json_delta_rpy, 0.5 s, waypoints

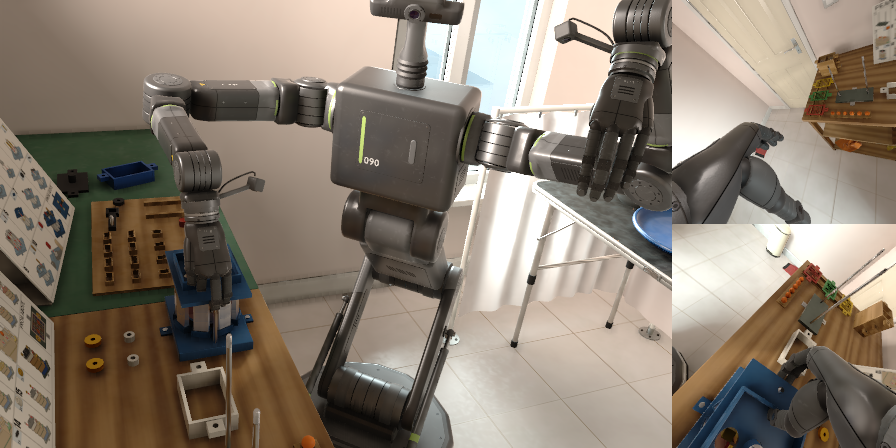R 512 -166 136, -18 -18 -97, 67 70 -26, 40, tips 15 19 124, 24 74 125, 6 73 125, -11 43 56, -22 41 51. L 421 396 477, 0 0 -100, -100 0 0, 96, tips 15 12 123, 21 -106 124, 4 -106 125, -13 -107 122, -28 -104 102. Base. Camera 1345 381 816, -82 -32 -47, -40 91 8

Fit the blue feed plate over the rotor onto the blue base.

{"right": {"position": {"x": -0.3, "y": -0.2, "z": -6.2}, "rotation": {"roll": -0.7, "pitch": 0.6, "yaw": -0.5}, "grip": 0.26, "thumb": {"thumb_x": 1.9, "thumb_y": 32.0, "thumb_z": -9.9}, "index": {"index_x": -1.4, "index_y": -16.3, "index_z": -3.9}, "middle": {"middle_x": -0.9, "middle_y": -15.8, "middle_z": -4.9}, "ring": {"ring_x": 0.2, "ring_y": -0.1, "ring_z": -0.1}, "little": {"little_x": 0.4, "little_y": 0.0, "little_z": -0.1}}, "left": {"position": {"x": -0.2, "y": 0.1, "z": 0.1}}}
